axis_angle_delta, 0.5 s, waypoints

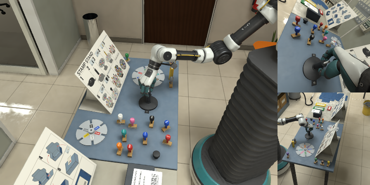R 575 -257 88, 1 -1 -100, 82 57 0, 28, tips 15 26 124, 23 68 125, 6 69 126, -10 40 65, -22 39 59. Base. Camera 855 491 888, -20 -68 -71, -95 30 -1

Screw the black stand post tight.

position: 0.2 -0.1 0.1; rotation: 0.01 0.01 1.00 40.6; gripper: 2.8; thumb: 0.0 0.0 0.0; index: 0.0 0.0 0.0; middle: 0.0 0.0 0.0; ring: 0.0 0.1 0.1; little: 0.0 0.0 0.0
base: 0.0 0.0 0.0
